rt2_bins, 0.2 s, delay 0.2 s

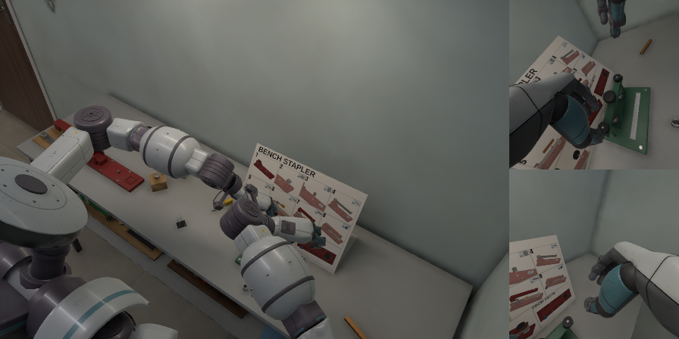R 632 -362 254, 40 -3 -92, 39 -90 20, 38, tips 21 29 153, 34 87 154, 9 88 154. L 672 -175 151, 1 0 -100, -63 77 -1, 40, tips 21 -28 153, 34 -88 155, 9 -88 154. Base. Camera -37 -653 1250, 58 40 -71, 58 -82 1

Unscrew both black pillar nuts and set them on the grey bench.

0 141 134 102 128 161 158 169 128 128 128 128 128 128 128 128 128 128 128 128 128 128 128 169 128 128 128 128 128 128 128 128 128 128 128 128
